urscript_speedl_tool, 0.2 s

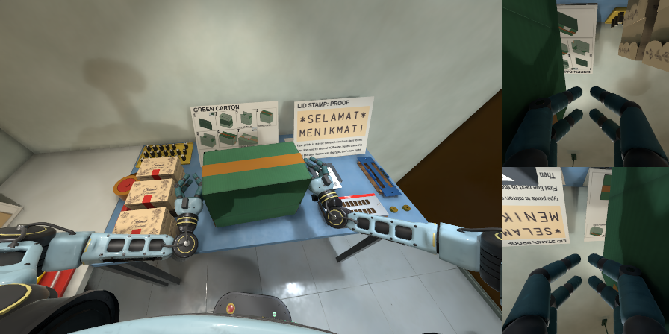R 220 479 437, -27 -9 96, -96 1 -27, 9, tips 18 -14 131, 19 12 131, -19 12 131, -19 -13 131. L -207 479 357, -9 -9 99, -100 -1 -10, 10, tips 19 14 131, 19 -12 131, -19 -11 130, -19 14 131. Base. Head 6 49. Camera 669, 0 75 66, 100 0 0

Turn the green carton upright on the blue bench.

speedl(in_tool([-0.046, -0.002, 0.018, 0.03, 0.34, 0.02]), a=5) # right
rq_move(229) # right
set_thumb([0.000, 0.000, 0.000]) # right
set_index([0.000, 0.000, 0.000]) # right
set_middle([0.000, 0.000, 0.000]) # right
set_ring([0.000, 0.000, 0.000]) # right
speedl(in_tool([-0.048, 0.004, 0.025, 0.00, 0.33, -0.03]), a=5) # left
rq_move(228) # left
set_thumb([0.000, 0.000, 0.000]) # left
set_index([0.000, 0.000, 0.000]) # left
set_middle([0.000, 0.000, 0.000]) # left
set_ring([0.000, 0.000, 0.000]) # left
set_base([0.000, 0.000, 0.00])
set_head([0.00, 0.00])
